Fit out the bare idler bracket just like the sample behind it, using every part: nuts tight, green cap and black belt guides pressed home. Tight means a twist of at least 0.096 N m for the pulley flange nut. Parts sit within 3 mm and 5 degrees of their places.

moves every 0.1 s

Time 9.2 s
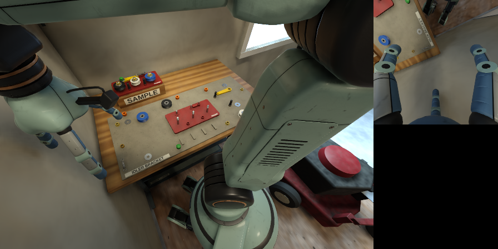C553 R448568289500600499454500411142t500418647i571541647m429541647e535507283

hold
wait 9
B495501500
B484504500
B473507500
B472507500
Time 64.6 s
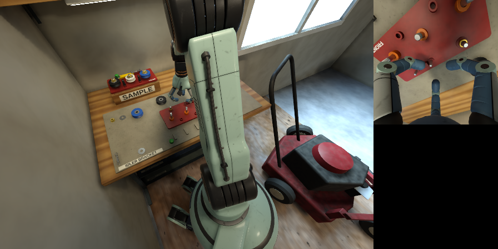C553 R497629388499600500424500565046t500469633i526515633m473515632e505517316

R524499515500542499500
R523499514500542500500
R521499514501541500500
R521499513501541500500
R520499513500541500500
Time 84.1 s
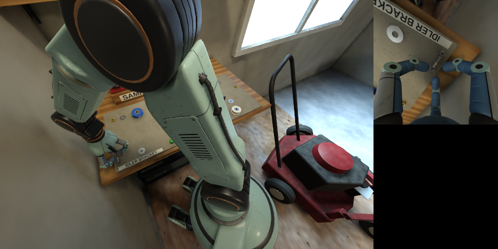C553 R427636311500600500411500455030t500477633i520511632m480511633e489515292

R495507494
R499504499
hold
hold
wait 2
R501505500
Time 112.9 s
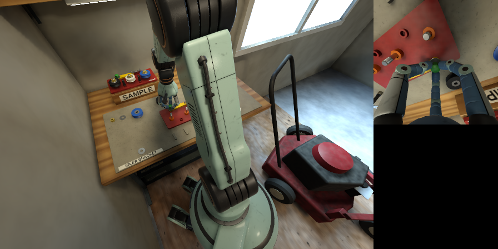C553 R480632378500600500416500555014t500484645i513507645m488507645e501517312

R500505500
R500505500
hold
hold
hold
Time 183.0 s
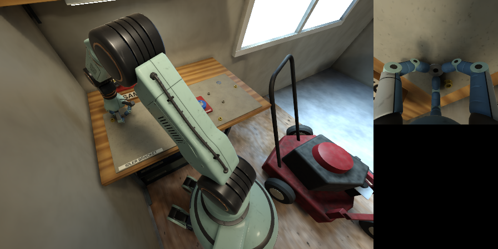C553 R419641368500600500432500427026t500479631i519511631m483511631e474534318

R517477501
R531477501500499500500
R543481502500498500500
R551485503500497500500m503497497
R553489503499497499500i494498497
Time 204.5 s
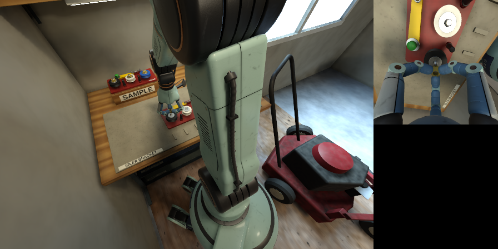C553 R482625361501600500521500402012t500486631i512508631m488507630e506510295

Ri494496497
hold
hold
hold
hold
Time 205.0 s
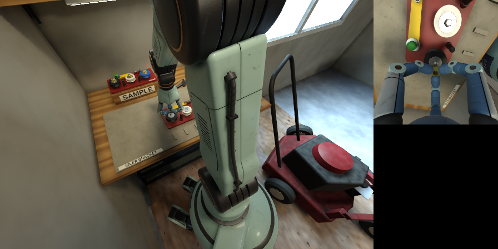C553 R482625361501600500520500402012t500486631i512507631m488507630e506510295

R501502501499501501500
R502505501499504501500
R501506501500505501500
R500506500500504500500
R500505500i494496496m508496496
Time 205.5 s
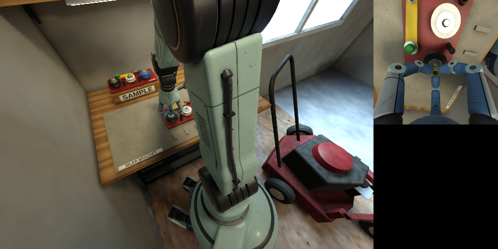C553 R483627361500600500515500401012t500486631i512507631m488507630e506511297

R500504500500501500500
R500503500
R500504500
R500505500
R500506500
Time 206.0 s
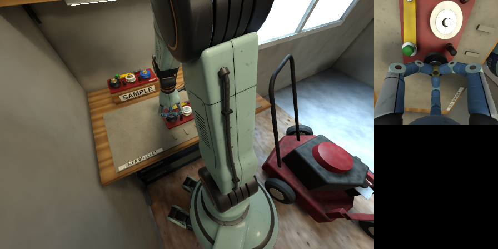C553 R483630361500600500514500401012t500486631i512507631m488507631e505511298

R500505500
R501504500
R500500500
hold
Ri493497495
R501500500
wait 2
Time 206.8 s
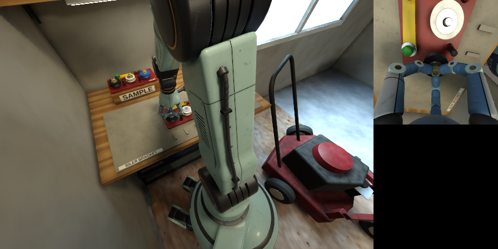C553 R483630361500600500514500401012t500486631i512507631m488507631e505511299

R501500500500523500500
R501501500500547500500
R501501500500557500500
R501501500500557500500
R501501500500558500500
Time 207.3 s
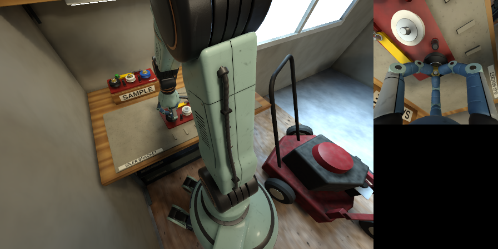C553 R483630361500600500434500425012t500486631i512508631m488508631e505511299

R501501500499558500500
R501501500499557500500
R501501500500557500500t500503499i493496495m508496494
R501501500500557500500
R501501500500558500500
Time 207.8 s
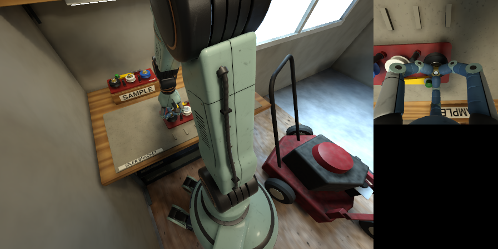C553 R483630361500600500402500521012t500486631i512508631m488508631e505511299

R501500500500557500500
R500500500500557500500
R500501500500558501500
R500501500500557501500
R500501500500558500500
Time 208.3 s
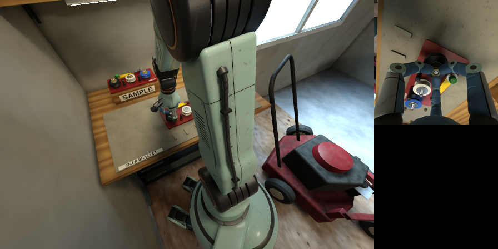C553 R482630361499600500460500592012t500486631i512508631m488508631e505511299

R500501500499557500500
R500501500500557500500
R500501500500557500500
R500501500500557500500
R501501500500557500500
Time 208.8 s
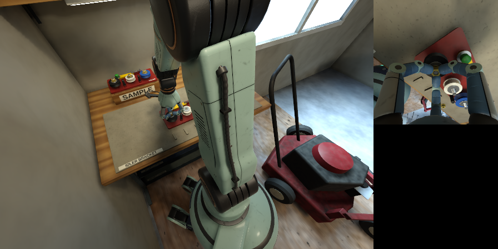C553 R483630361500600499569501573012t500486631i512507631m488508631e505511299

R501501500500557500500
R500501500500556500500
R501501500500556500500
R501501500500556500500
R501501500500557500500
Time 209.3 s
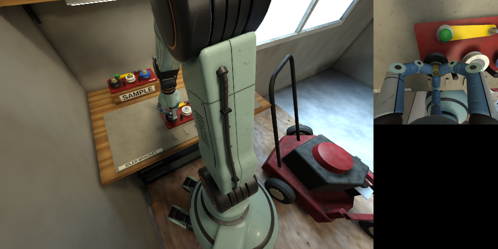C553 R483630361499600500597501476012t500485631i512507631m488508630e505511299

R501501501500557500500
R501501500500557499500
R501500500500552499500t500503499i494498496m506497496
R501500500500532500500t500501500i498499499m502499499
R501500500500512500500t500499500i501500500m499501500
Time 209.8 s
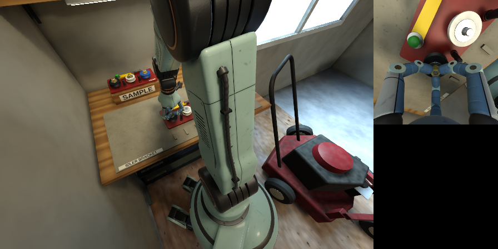C553 R483630361500600500550500413013t500485631i512507631m488508631e505511299

Rt500497500i503501500m498502500
Rt500496500i503502500m498502500
hold
Rt500499500
R500500500500496500500t500499500i502501500m498500500
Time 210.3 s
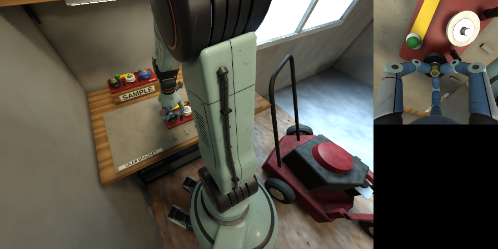C553 R483630361500600500548500413020t500481631i515509631m485510631e505511299

R500499500500475500500t500499501i502501501m498500501
R500499500500454500500m498500501
R500500500500445500500t500499501m498501501
R500500500500441500500i501500501
R500500500500441500500
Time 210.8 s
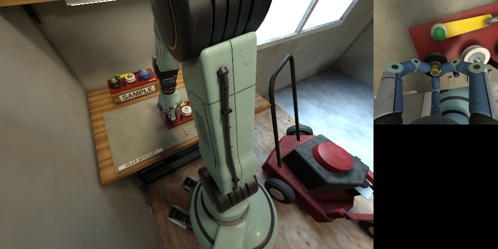C553 R483630361500600500598500483024t500480632i517510632m483510632e505511299

R500500501500442500500
R500500501500441500500
R500500501500440500500
R500500500500442500500
R500500500500442500500
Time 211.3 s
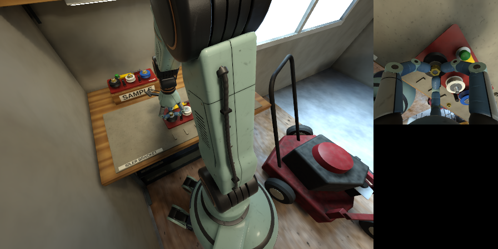C553 R483630361500600500569500573024t500480632i517510632m483510632e505511299

R500500500500442500500
R499500500500442500500
R499500500500442500500
R500500500500442500500
R500500500500442500500
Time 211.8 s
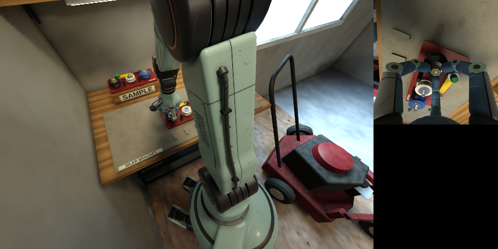C553 R483630361499600500457500590024t500480632i517510632m483510632e505511299

R500500500500443500500
R499500500500442500500
R499500500500442500500
R500500500500441500500
R500500499500441500500
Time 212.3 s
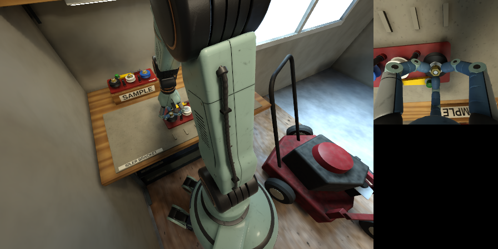C553 R482630361499600499400499505024t500480632i517510632m483510632e505511299

R500500499501442500500
R500500499501441500500t500505500i496498500m504498500
R500500500500441500500
R501500500500445500500t500505500i496498500m504498500
R501500500500466500500t500499500i496498500m504497500
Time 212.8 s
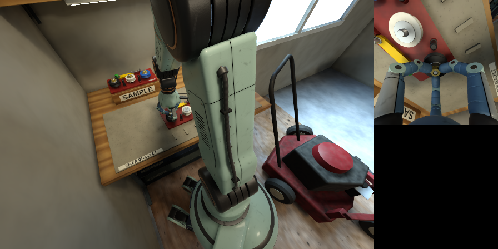C553 R483630361499600500444499417016t500484633i514508633m486509633e505511299

Ri496498500m501499500
R500500500500498500500i496498500m500500499
R500500500t500502499i498499498m503499498
Rt500505498i495497496m506497496
Rt500507496i492495493m510495494
R500500500500504500500t500505497i494496495m507496495
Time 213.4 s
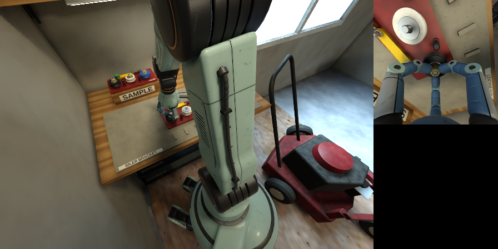C553 R483630361499600499448499414015t500484632i512507633m486508633e505511299

R500500500500524500500
R500500500500546500500m507496496
R500500500500556499500i493496495m507495496
R500500501500559500500t500506497i492496494m508494495
R500500501500558500500i491496493m508493494
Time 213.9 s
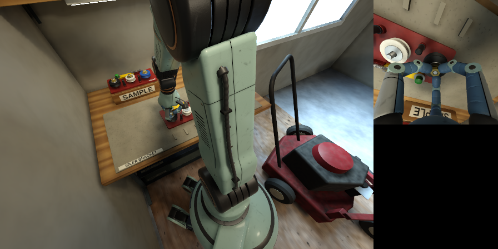C553 R482630361500600500403500476015t500484632i513507633m487509633e505511299

R500500501500559500500t500507496i490496493m508493494
R500500501499558500500m508492494
R500500501499559500500
R501500501500558500500
R501500501500559500500
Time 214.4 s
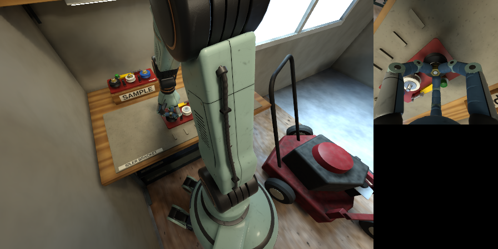C553 R482630361500600500434500575015t500484632i513507633m487509633e505511299

R501500501500559500500
R501500501500559500500
R501500500500559500500
R501500500500559500500
R501500500500559500500
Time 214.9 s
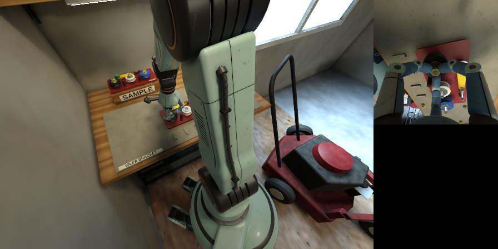C553 R483630361500600500526500596015t500484632i513507633m487509633e505511299

R502500500500559500500i489497493m507492494
R502501500500559500500
R501501499500558500500
R501500499500558500500
R501500499500559500500
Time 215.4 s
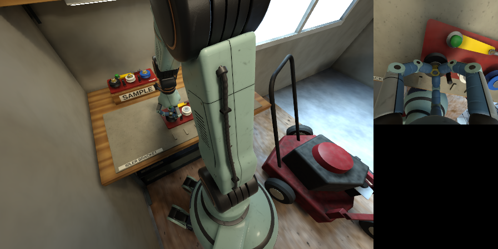C553 R483630361500600499598501522015t500483633i513507633m487509633e505511299

R501501499500560500500
R501501499500558500500
R500501499500559500500
R500500499500554500500t500505496i493498495m506494495
R500500499500534500500t500502499i497499499m502498499
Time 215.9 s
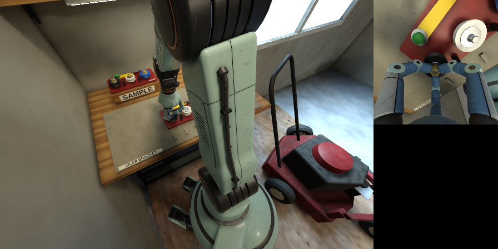C553 R483630361499600500557500418015t500483633i512507633m486508633e505511299

R500500499500513499500t500499500i501500500m499501500
Rt500497500i503502500m497502500
Rt500496500i504502500m496503500
R500499500t500496500
Rt500499500i504502500m498501500
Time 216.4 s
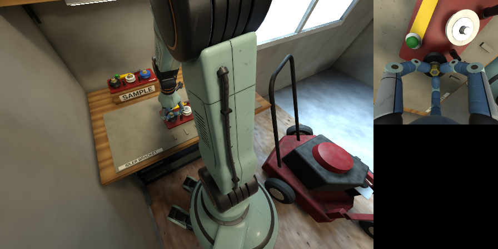C553 R483630361500600500547500412022t500480633i515508633m483510633e505511299

R500500500500496501500
R500500500500476501500i502501500
R500500501500454500500
R500500501500444500500
R500500500500443500500
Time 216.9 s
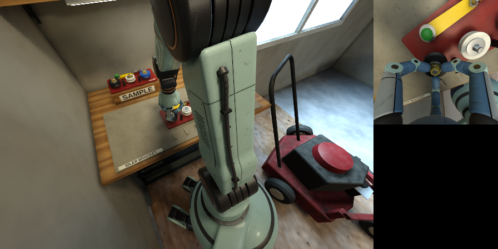C553 R483630361499600500588500452025t500480633i518510633m482511633e505511299

R500500500500443500500
R500500501500441500500
R500500501500441500500
R500500501501441500500
R500500500500443500500
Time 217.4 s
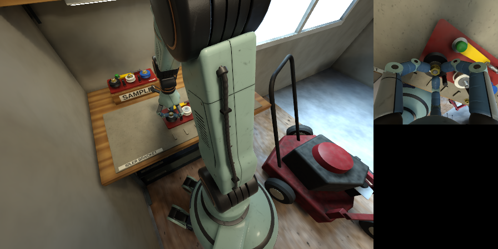C553 R483630361500600500583500555025t500480633i518510633m482510633e505511299

R500500500500443500500
R499500500500441500500
R499500500500441500500
R500500500500441500500
R500500500500442500500
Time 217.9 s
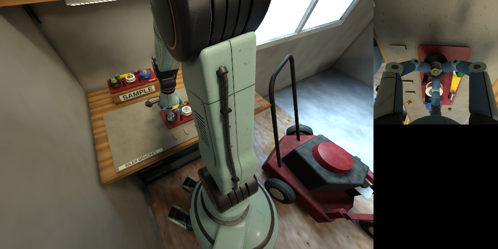C553 R483630361500600500490500600025t500480633i518510633m482510633e505511299

R500500500500442500500
R499500500500442500500
R499500500500442500500
R500500500500442500500
R500500500500441500500
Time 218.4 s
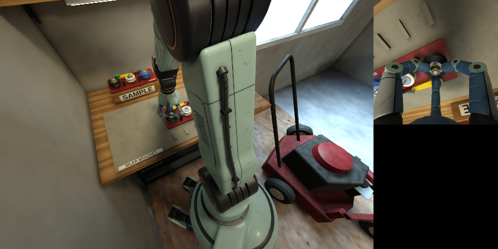C553 R482630361499600500407499538025t500480633i518510633m482510633e505511299

R500500499500441500500
R500500499500441500500
R500500499500442500500t500505500i495498500m505497500
R500500500500442500500
R500500500501447500500t500505500i495498500
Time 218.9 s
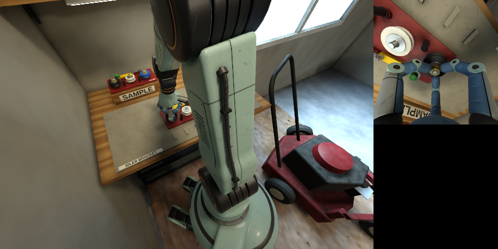C553 R482630361499600499425499434019t500483633i515509633m485509633e505511299

R500500500501467500500t500499500i495497500m505497500
R500500499500488500500i495497500m505497500
Rt500500499i499499499m501499499
Rt500504498i496498496m504498496
R501500501500504500500t500507496i493496493m508496493
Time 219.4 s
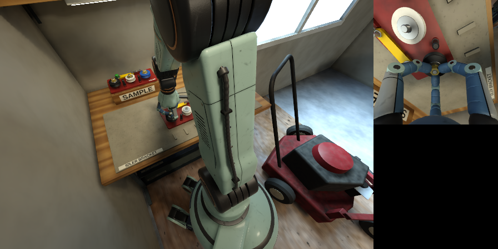C553 R482630361499600500447499415015t500483632i513507633m487507633e505511299

R500500501500524500500t500507496i491495493m510495493
R500500501500546500500m510494493
R500500501500557500500i490495493
R500500501500559500500
R501500501500559500500
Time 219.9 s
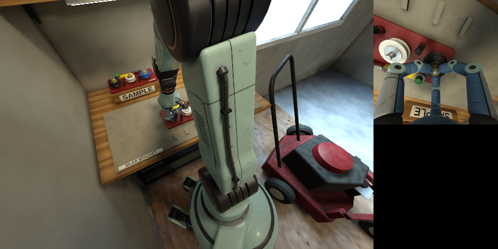C553 R482630361499600500406499467014t500484632i513507633m487508633e505511299

R501500501500558500500
R501500501499558500500
R501500501499559500500
R501500500500559500500
R501500500500559500500
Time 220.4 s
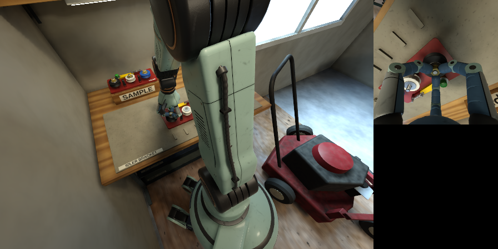C553 R482630361499600500427500568014t500485632i513507633m487508633e505511299

R501500500499558500500
R501500500499559500500
R501500500500559500500
R501500500500559500500
R501500499500558500500
